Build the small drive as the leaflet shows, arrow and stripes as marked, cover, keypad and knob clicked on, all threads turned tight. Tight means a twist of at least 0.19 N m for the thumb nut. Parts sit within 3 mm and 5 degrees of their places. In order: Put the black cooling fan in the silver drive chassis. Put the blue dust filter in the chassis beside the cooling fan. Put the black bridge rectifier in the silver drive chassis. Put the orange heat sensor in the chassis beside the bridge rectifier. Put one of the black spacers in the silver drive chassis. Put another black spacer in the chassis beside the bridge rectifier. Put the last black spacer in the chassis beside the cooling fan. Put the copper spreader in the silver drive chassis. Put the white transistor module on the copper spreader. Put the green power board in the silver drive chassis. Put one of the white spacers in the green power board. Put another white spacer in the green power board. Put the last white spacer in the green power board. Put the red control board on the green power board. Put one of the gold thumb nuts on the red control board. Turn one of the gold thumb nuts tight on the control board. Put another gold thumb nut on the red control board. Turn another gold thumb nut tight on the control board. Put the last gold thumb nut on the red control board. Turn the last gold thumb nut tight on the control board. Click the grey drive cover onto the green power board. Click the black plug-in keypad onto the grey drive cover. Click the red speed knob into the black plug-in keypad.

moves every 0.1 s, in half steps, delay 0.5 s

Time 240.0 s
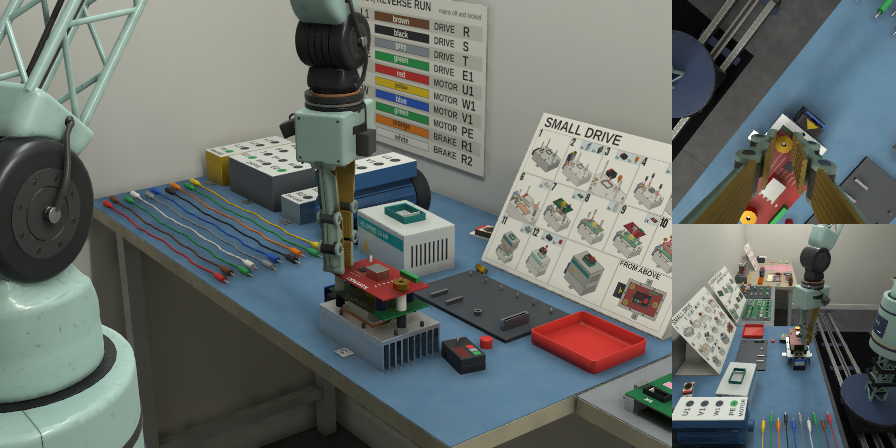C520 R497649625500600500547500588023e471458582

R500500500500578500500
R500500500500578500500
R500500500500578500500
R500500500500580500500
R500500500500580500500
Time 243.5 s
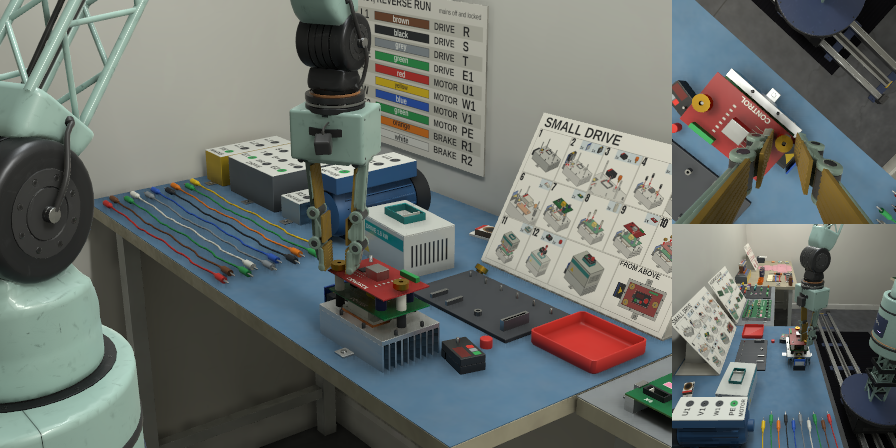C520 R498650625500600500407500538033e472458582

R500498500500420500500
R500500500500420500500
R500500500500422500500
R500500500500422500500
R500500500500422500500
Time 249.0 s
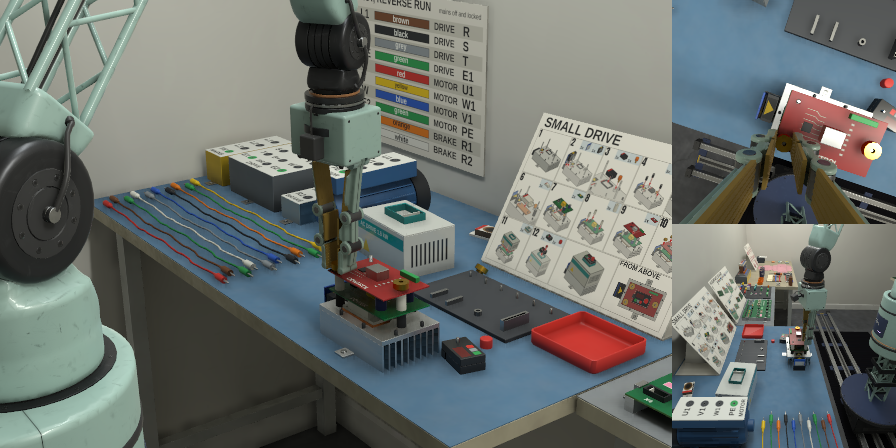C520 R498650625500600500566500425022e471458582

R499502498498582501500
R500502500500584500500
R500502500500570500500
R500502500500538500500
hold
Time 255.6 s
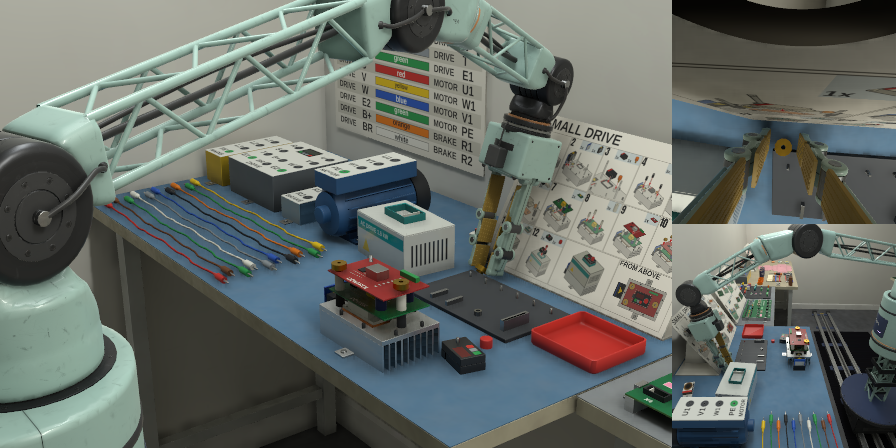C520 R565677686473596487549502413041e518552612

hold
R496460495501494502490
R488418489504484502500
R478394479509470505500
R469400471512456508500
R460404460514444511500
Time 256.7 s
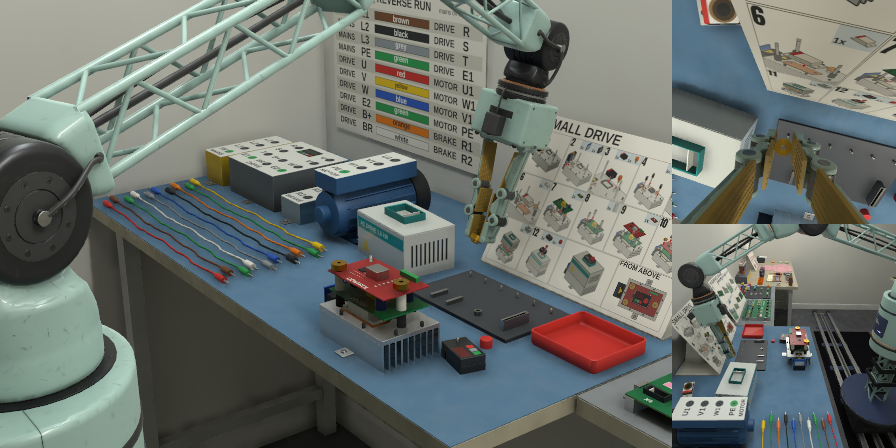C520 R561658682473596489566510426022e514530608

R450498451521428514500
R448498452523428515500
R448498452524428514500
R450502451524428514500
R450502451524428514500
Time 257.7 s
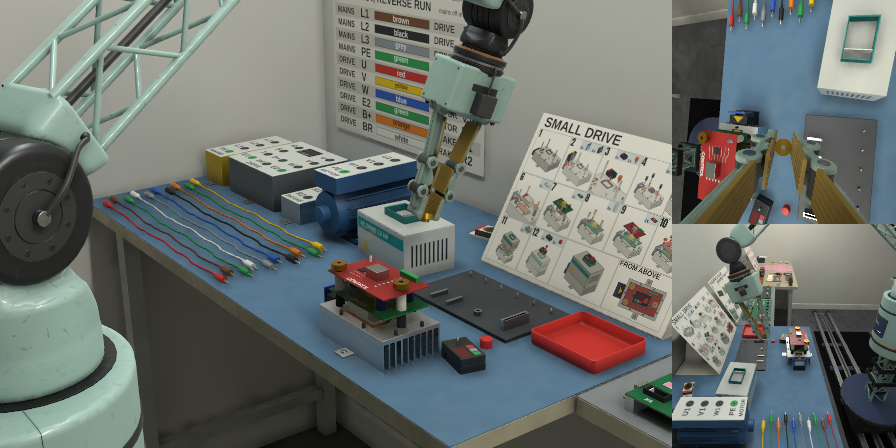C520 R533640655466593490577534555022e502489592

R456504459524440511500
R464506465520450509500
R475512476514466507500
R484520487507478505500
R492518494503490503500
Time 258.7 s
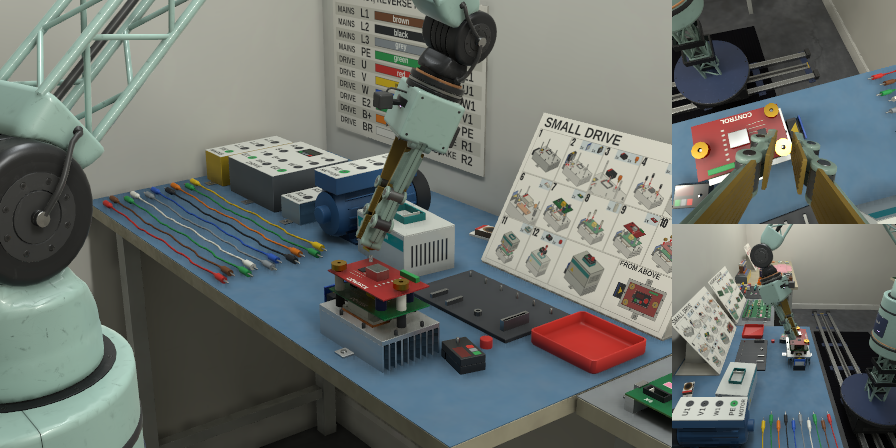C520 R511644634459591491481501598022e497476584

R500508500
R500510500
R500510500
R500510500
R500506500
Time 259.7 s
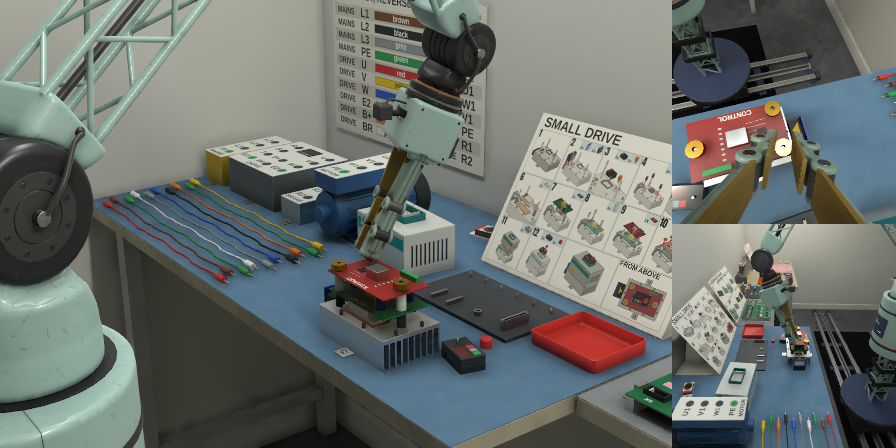C520 R511647634459591492480500598022e498478585

hold
R499498498501500492500
R500498500505500478500
R497496500508500465500
R499498498508500460500
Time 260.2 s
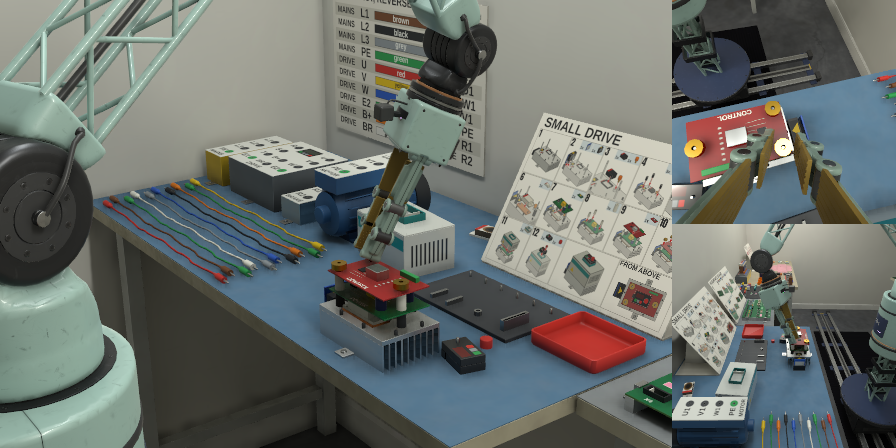C520 R511648634459591491479500598032e498478585

R498502501507500458500
R500504500506500459500
R498504501506500469500
R498502501503498485500
hold
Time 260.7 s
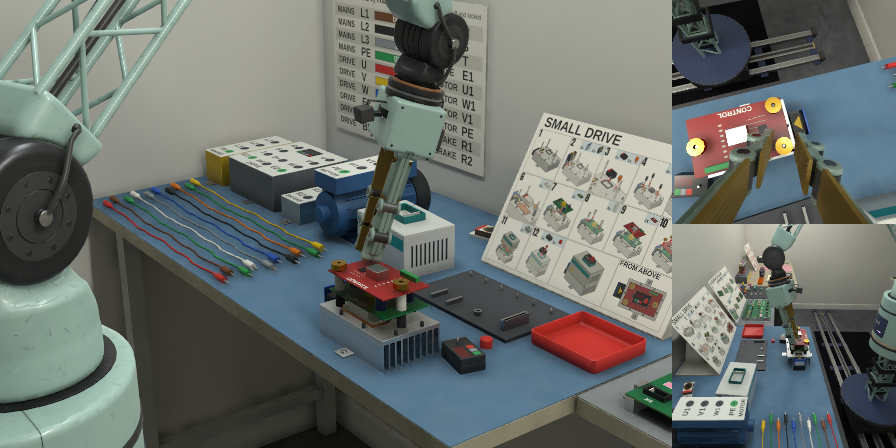C520 R511647634475597495480499598032e491471584

R498500501499500498500
hold
R500500500
R502500499500500500483
R500500500
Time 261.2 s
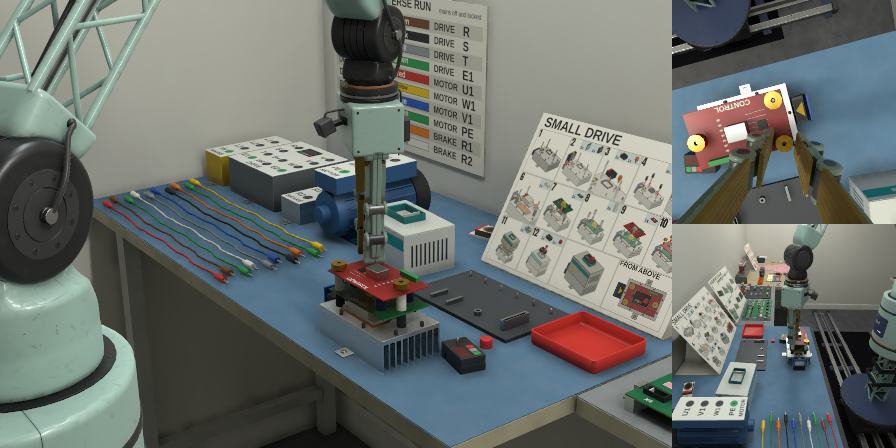C520 R510649634500600501479499598032e478462583

hold
hold
hold
hold
R500500500500500500490
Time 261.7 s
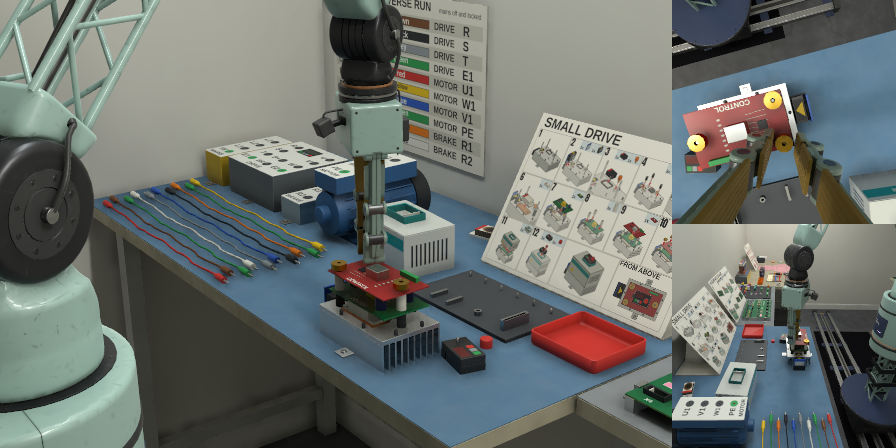C520 R510648634500600500480500598027e477462583

hold
hold
hold
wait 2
R500500500500534500500
R500500500500568500500
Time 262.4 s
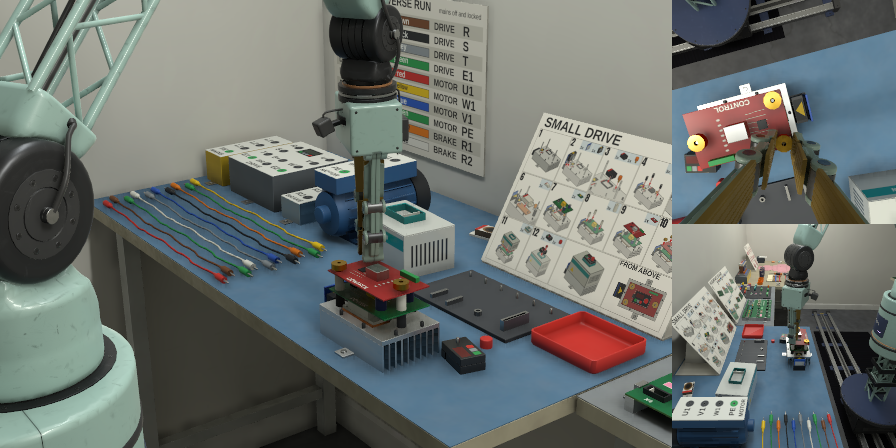C520 R510648634500600500480500598022e477462583

R500500500500578500500
R500500500500578500500
R500500500500580500500
R500502500500580500500
R500502500500578500500
R500502500500578500500
R502502499500580500500
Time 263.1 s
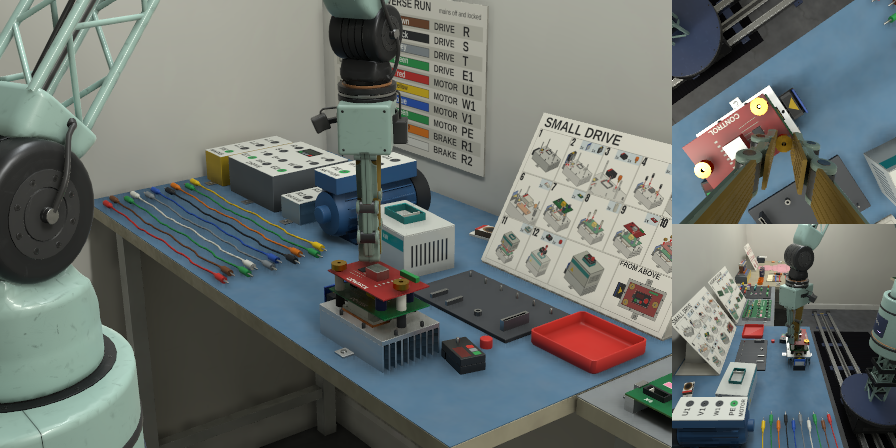C520 R510648634500600500520500598022e477462583

R500502497500580500500
R499502498500578500500
R499502498500578500500
R499502498500578500500
R499502498500580500500
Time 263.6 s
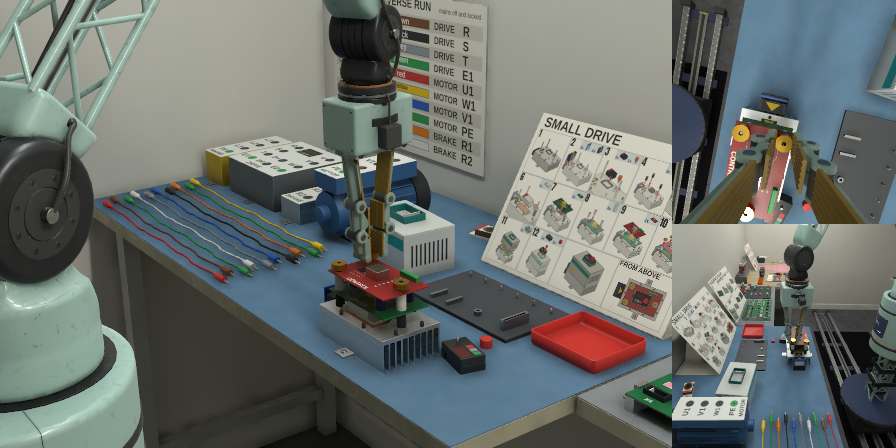C520 R510648634501600500582500558022e477462583

R499502498500580500500
R499502498500578500500
R499502498500578500500
R499502498500578500500
R499502498500580500500
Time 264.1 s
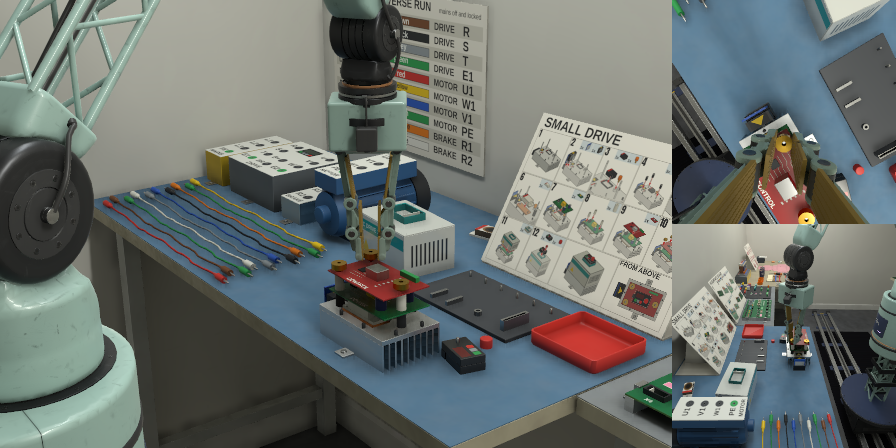C520 R510648634501600500598499478022e477463583

R499502498500580500500
R499502498500578500500
R499502498500578500500
R499502498500580500500
R499502498500580500500
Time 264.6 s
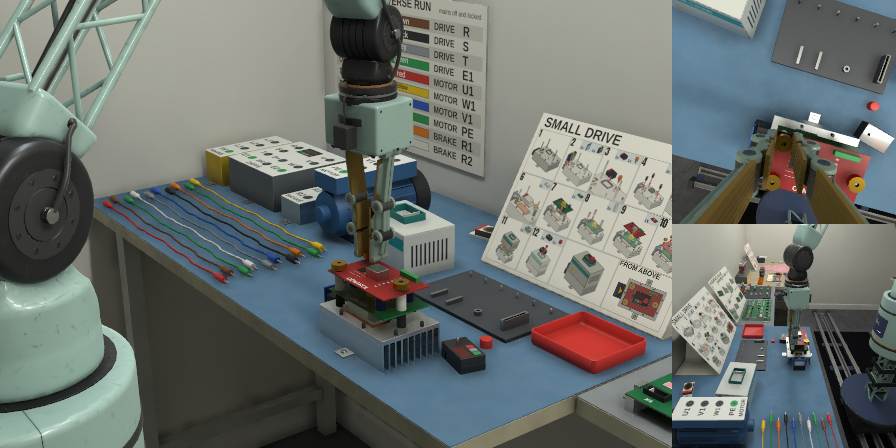C520 R510648634500600500562500422022e477463583

R499502498500578500500
R497502500500578500500
R497502500500580500500
R499502498500580500500
R500502500500578500500
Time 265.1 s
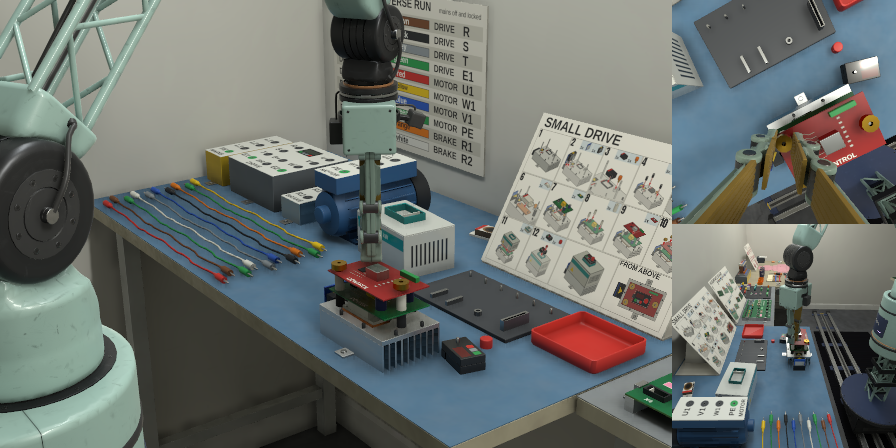C520 R510648634500600500491500400022e477463583

R500502500500578500500
R498502501500580500500
R498502501500580500500
R500502500500578500500
R500502500500578500500
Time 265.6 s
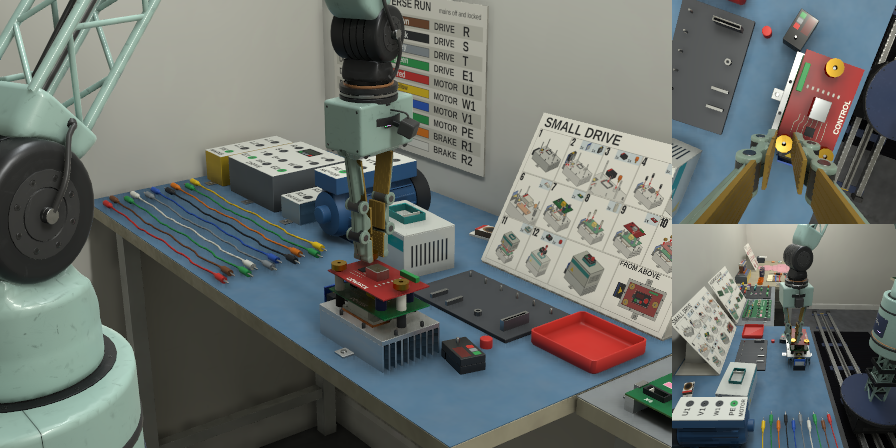C520 R510649634500600500425500434022e477463583

R500502500500576500500
R500502500500550500500
R500502500500518500500
hold
hold
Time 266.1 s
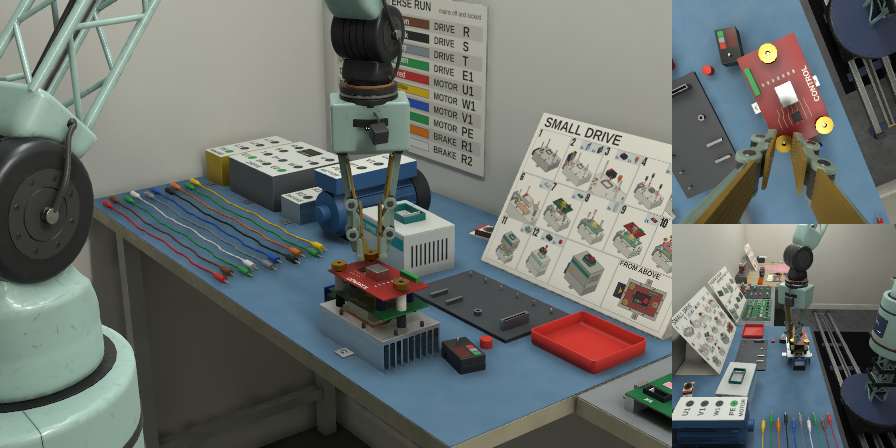C520 R510649634500600500400500504022e477463583

hold
R500502500500498500510
R500502500500500500507
hold
hold
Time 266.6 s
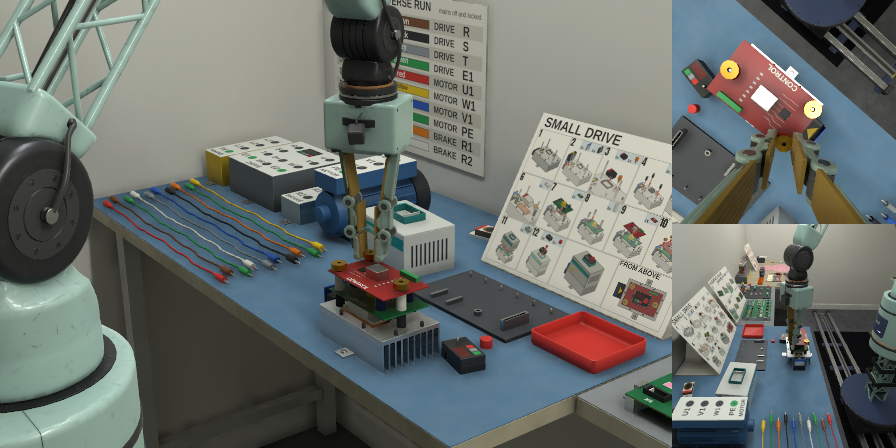C520 R510649634500600500408500540022e477463583

R500500500500494500500
R500498500500468500500
R500500500500438500500
R500500500500424500500
R500500500500422500500
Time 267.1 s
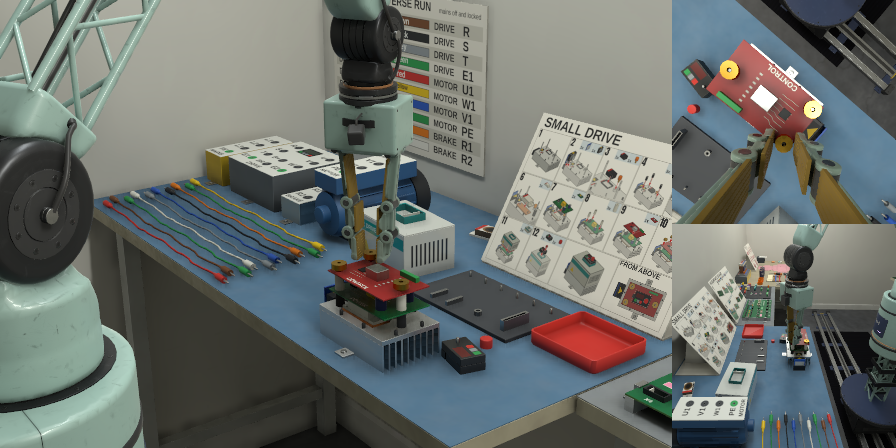C520 R510649634500600500408500540029e477463583

R500500500500422500500
R500500500500422500500
R500500500500422500500
R500500500500420500500
R500500500500420500500
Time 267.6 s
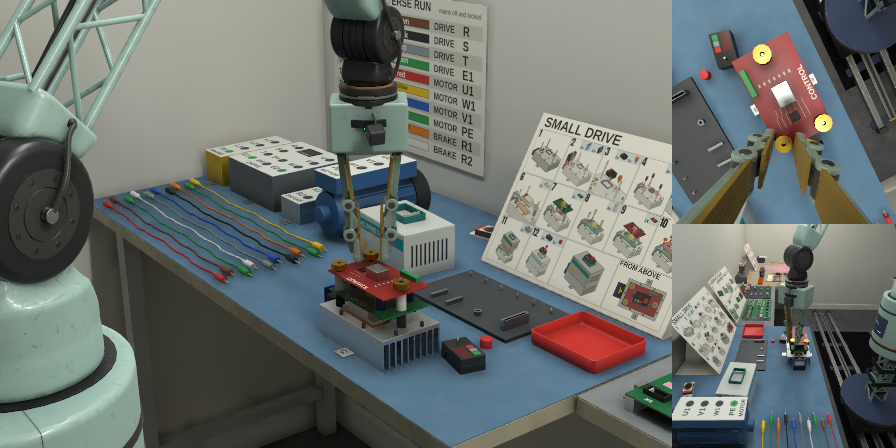C520 R510649634500600500400500495029e477463583

R500500500500422500500
R500500500500422500500
R500500500500420500500
R500500500500418500500
R500500500500418500500
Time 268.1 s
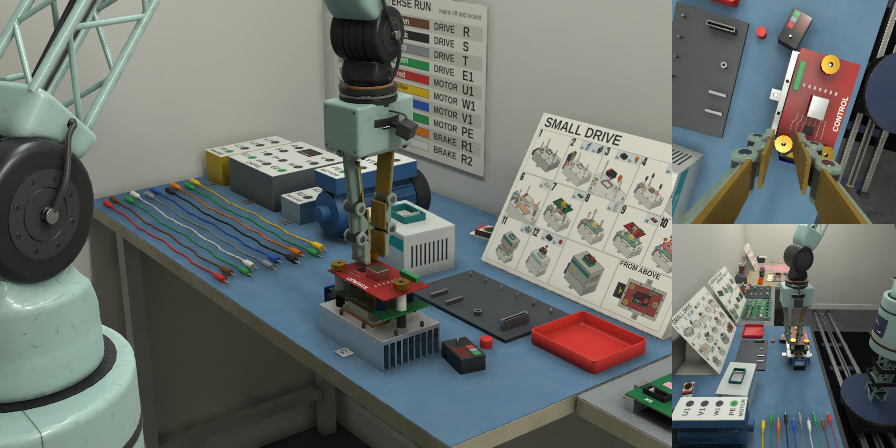C520 R510649634500600500431500427029e477463583

R500500500500418500500
R500500500500418500500
R500500500500420500500
R500500500500420500500
R500500500500420500500
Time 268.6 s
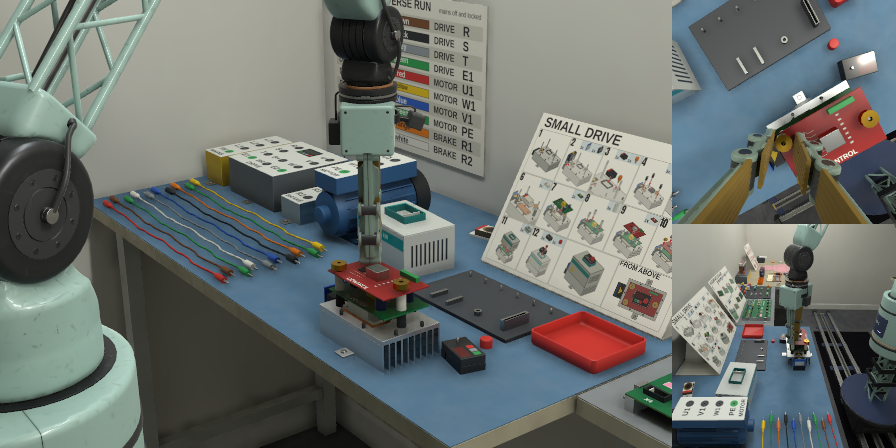C520 R510649634500600500501500400029e477463583

R500500500500420500500
R500500500500420500500
R500500500500422500500
R500500500500422500500
R500500500500422500500
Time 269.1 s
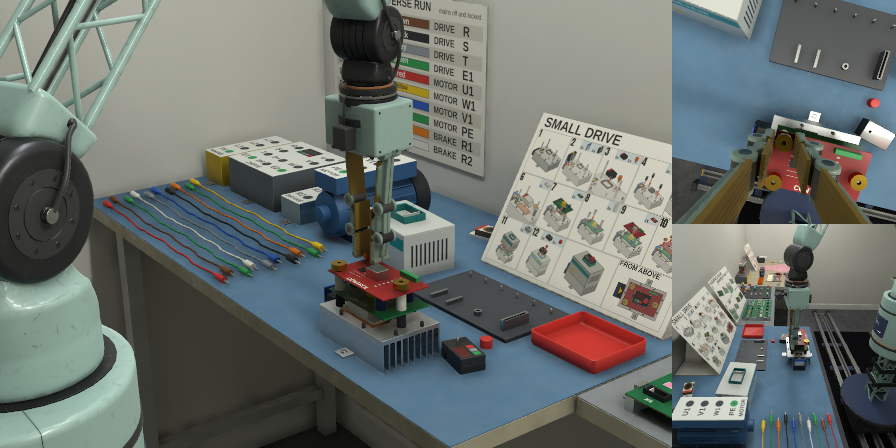C520 R510649634500600500571500430029e477463583

R500500500500422500500
R500500500500422500500
R500500500500422500500
R500500500500422500500
R500500500500422500500
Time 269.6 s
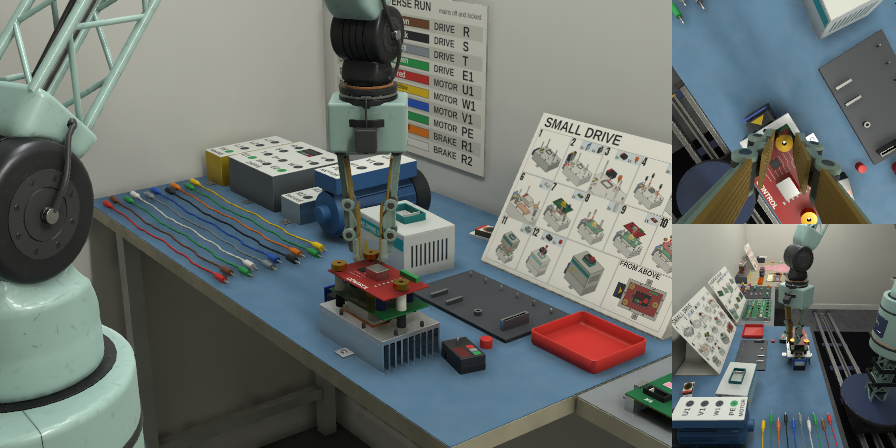C520 R510649634500600500600500498029e477463583

R500500500500422500500
R500500500500422500500
R500500500500420500500
R500500500500422500500
R500500500500422500500
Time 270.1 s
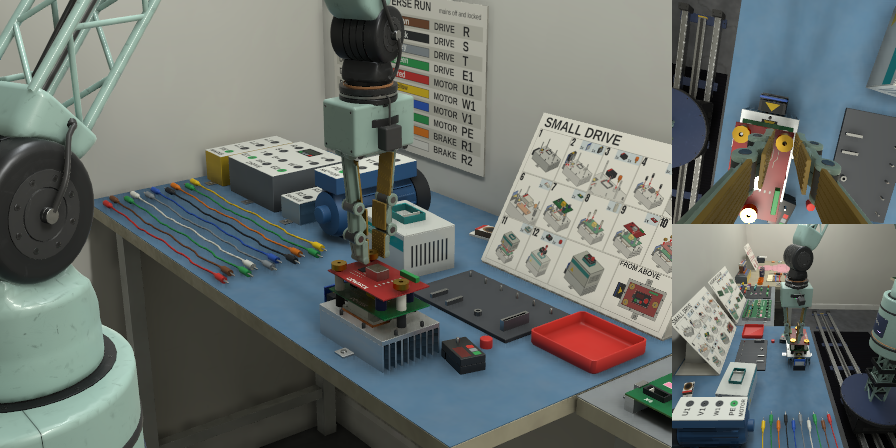C520 R510649634500600500574500567029e477463583

R501500502500422500500
R501500502500424500500
R500500500500448500500
R499500498500480500486
R500500500
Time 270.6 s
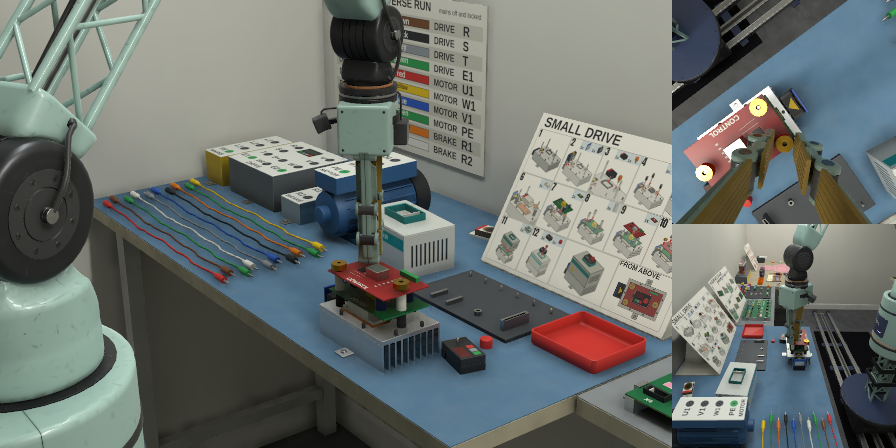C520 R510649634500600500508500600029e477463583

hold
hold
hold
hold
R500500500500502500500
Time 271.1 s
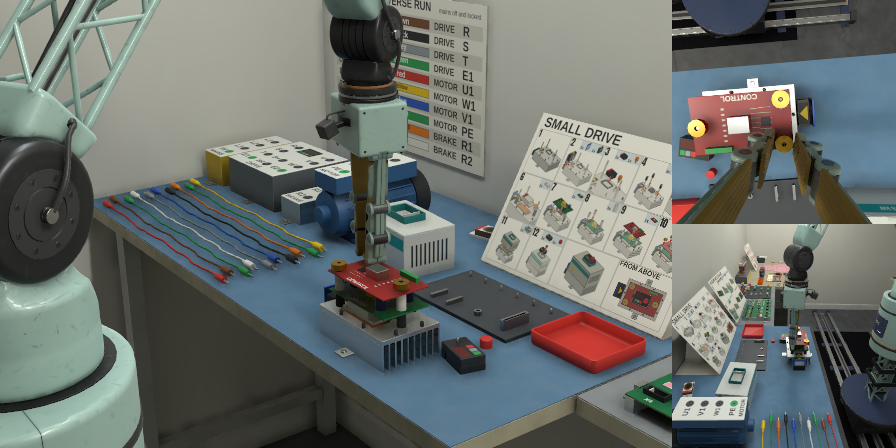C520 R510649634500600500463500593025e477463584

R500500500500528500490
R500500500500560500500
R500500500502576499500
R500500500502578499500
R500500500500578500500
R500500500501578502500
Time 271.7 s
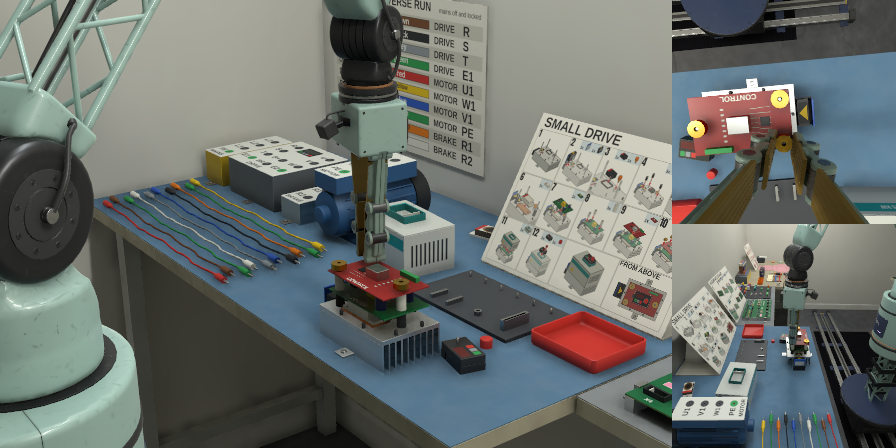C520 R510649634500600500466500594022e477463584

R500500500500578500500
R500500500500578500500
R500500500500580500500
R500500500500580500500
R499500498500578500500
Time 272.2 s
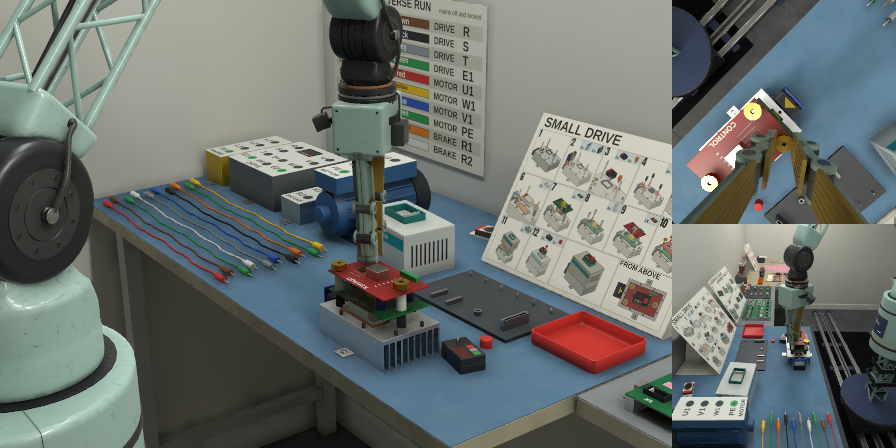C520 R510649634500600500537500593022e477463584

R499500498500578500500
R499500498500578500500
R499500498500578500500
R499500498500580500500
R499500498500580500500
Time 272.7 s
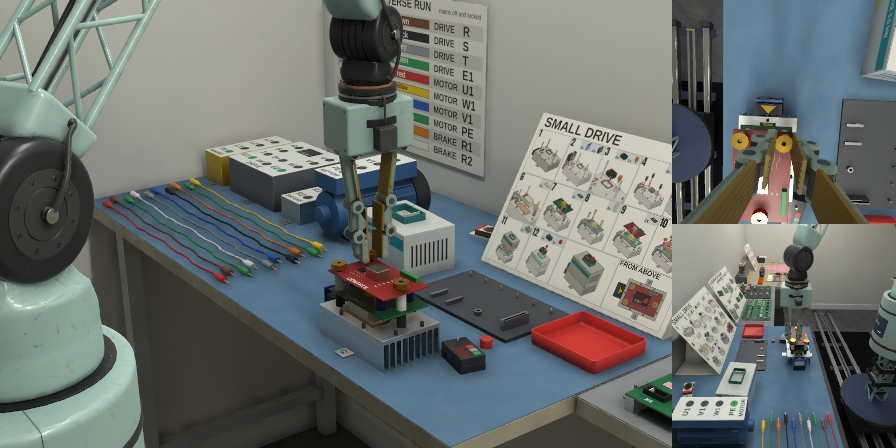C520 R510649634500600500591500542022e477463584

R499500498500578500500
R499500498500578500500
R499500498500578500500
R499500498500578500500
R499500498500580500500
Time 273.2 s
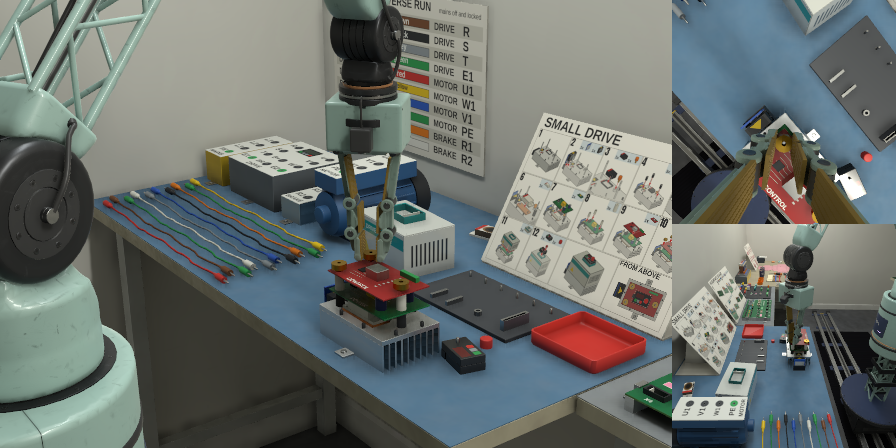C520 R510649634500600500595500469022e477463584

R499500498500580500500
R499500498500578500500
R499500498500578500500
R499502498500578500500
R499502498500580500500
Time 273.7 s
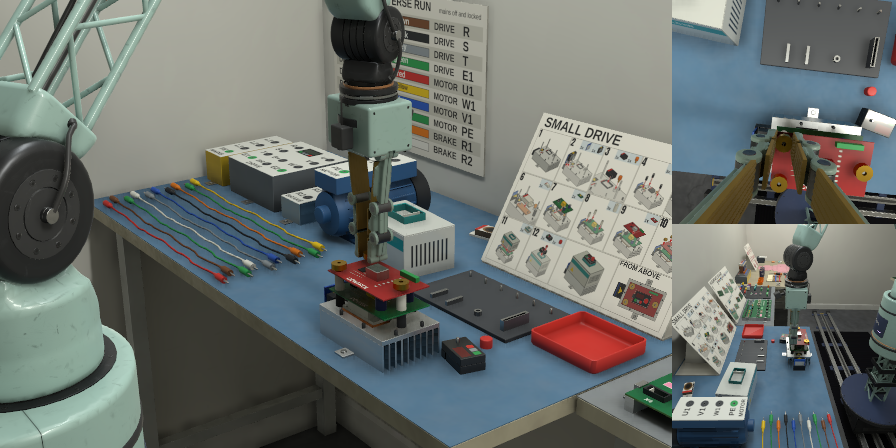C520 R510649634500600500548500412022e478463583

R499502498500580500500
R499502498500578500500
R500502500500578500500
R500502500500578500500
R500502500500578500500
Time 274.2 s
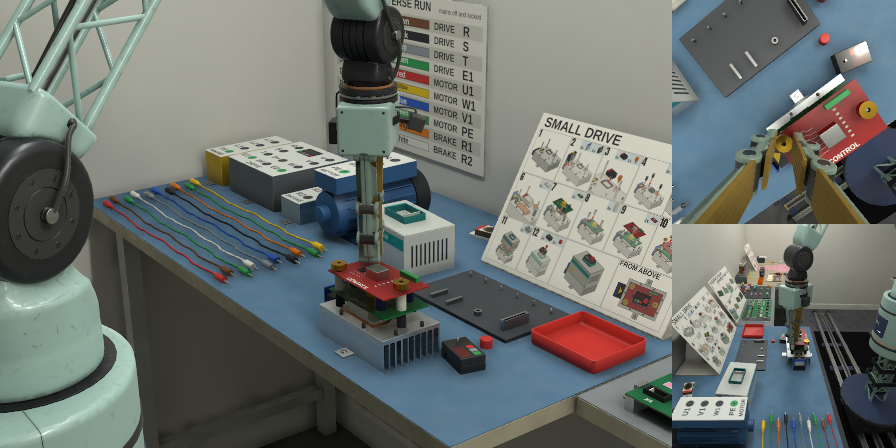C520 R510649634500600500467500406022e477463583

R500502500500578500500
R500502500500580500500
R500502500500580500500
R500502500500578500500
R500502500500578500500
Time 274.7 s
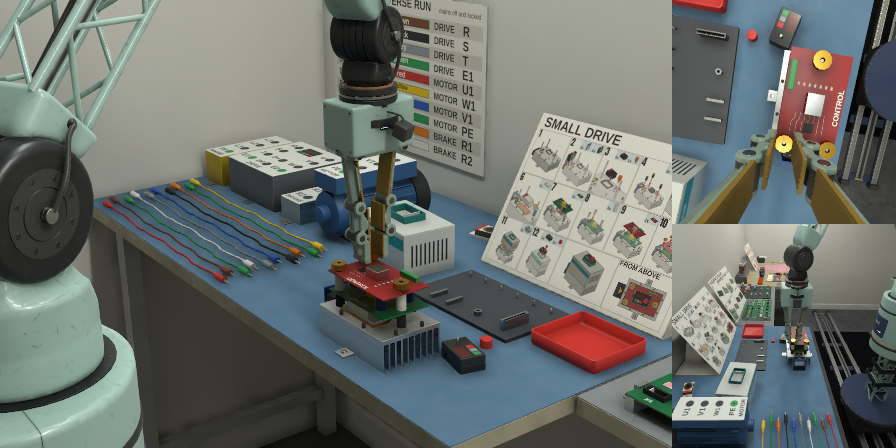C520 R510649634500600500415500447022e477463583

R500502500500564500500
R500502500500532500500
hold
hold
R500502500500500500510
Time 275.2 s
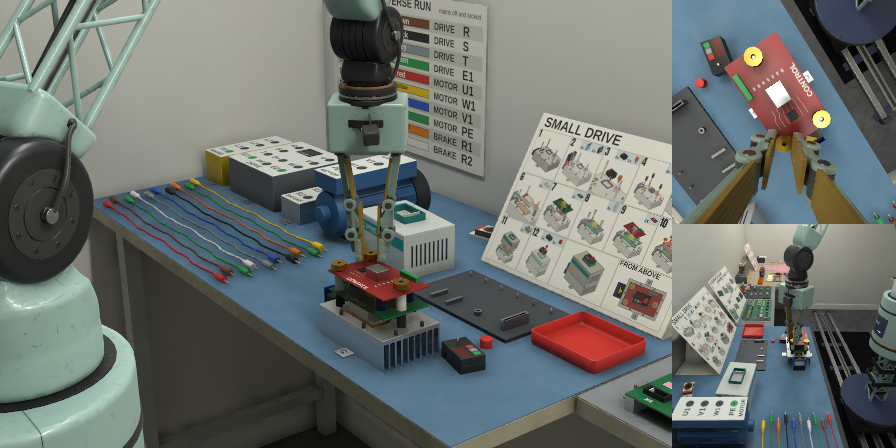C520 R510649634500600500404500527022e477463583

R500502500500500500507
hold
hold
R500500500500494500500
R500498500500468500500
R500498500500438500500
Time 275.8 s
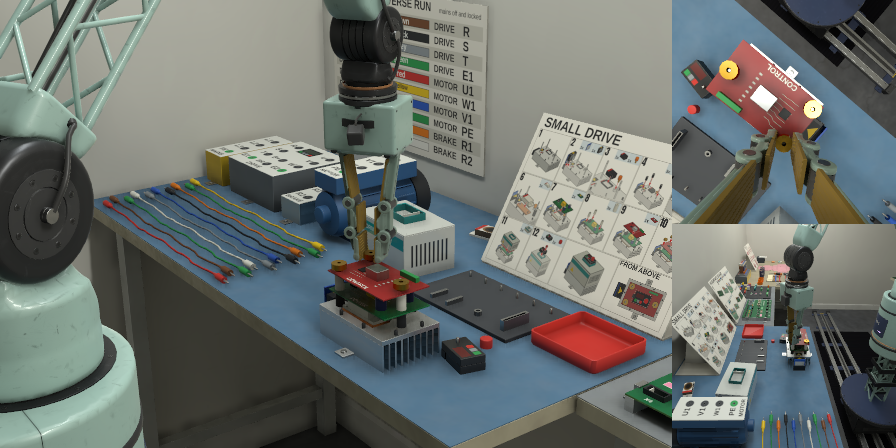C520 R510649634500600500409500541022e477463584

R500500500500424500500
R500500500500422500500
R500500500500422500500
R500500500500420500500
R500500500500420500500
